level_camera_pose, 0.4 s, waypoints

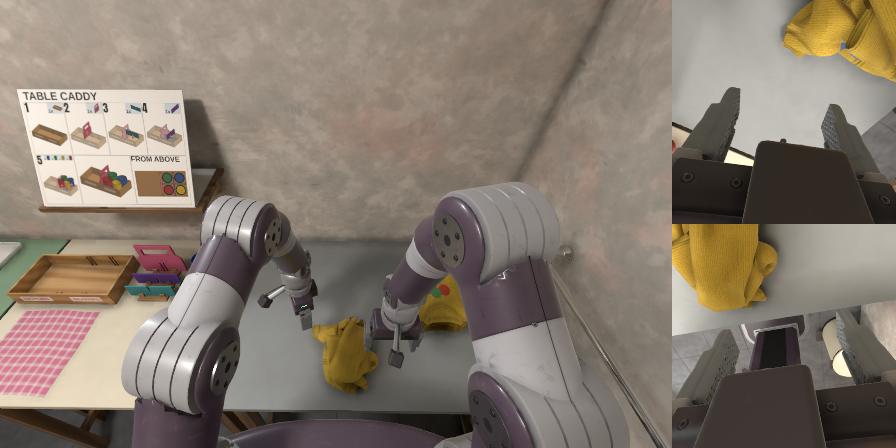R 125 683 302, 0 100 0, 100 0 0, 94. L -95 749 424, 0 100 1, 37 1 -93, 79. Base. Camera 1666, 0 70 72, 100 0 0
R531671326500600500600500500094 L476687356500600501537501407079 B500500500

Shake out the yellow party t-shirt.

L481696356500600501511501401076
